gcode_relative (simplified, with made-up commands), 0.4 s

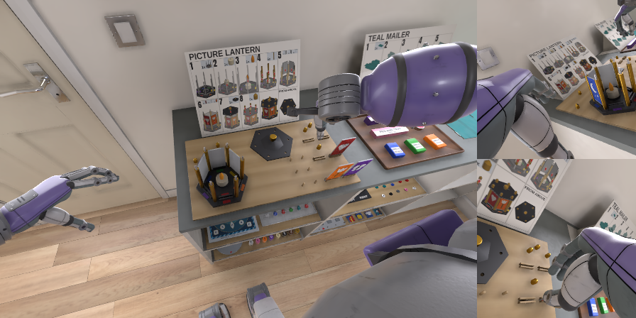R 379 -387 995, -9 -20 -97, 79 -61 5, 23, tips 15 28 125, 23 66 126, 7 65 125, -10 40 66. L 366 207 994, 12 -45 -88, -67 62 -41, 96, tips 15 12 123, 21 -106 124, 4 -106 125, -13 -107 122. Base. Head -21 55. Camera 98 -26 1401, 54 -20 -82, -35 -94 0

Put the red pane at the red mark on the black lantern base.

T1 G91 G1 X-13.6 Y-87.6 Z-10.8 A-1.9 B0.6 C22.8 S22.7
